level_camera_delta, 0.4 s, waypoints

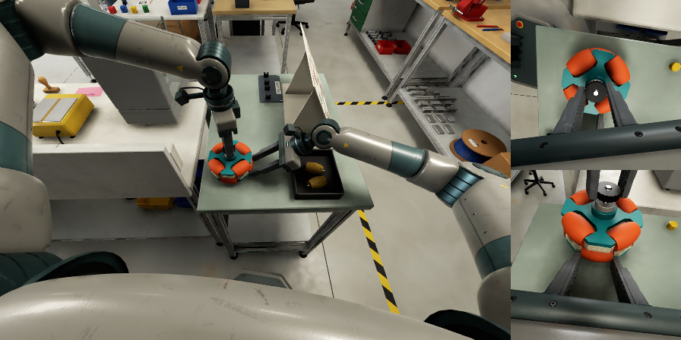R -5 565 397, -77 64 4, 5 0 100, 55. L -85 478 402, 0 100 0, -30 0 95, 38. Base. Head 8 56. Camera 590, 0 83 56, 100 0 0

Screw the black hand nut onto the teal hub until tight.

R499500500500501499490 L500501501500467500512 B500500500
